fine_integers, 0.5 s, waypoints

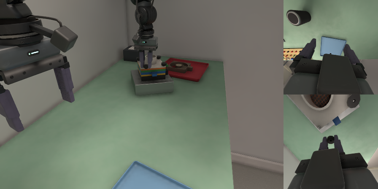R 349 -138 163, 0 1 -100, -96 -29 0, 24. L 251 390 269, 0 0 -100, 0 -100 0, 94. Base. Camera -56 527 453, 47 -73 -50, -84 -54 -2
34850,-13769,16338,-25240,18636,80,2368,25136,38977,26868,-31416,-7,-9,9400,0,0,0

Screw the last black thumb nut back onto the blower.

38884,-16891,18937,-29508,10692,-41,0,25128,38978,26877,-31407,-8,-3,9400,5,-6,-1
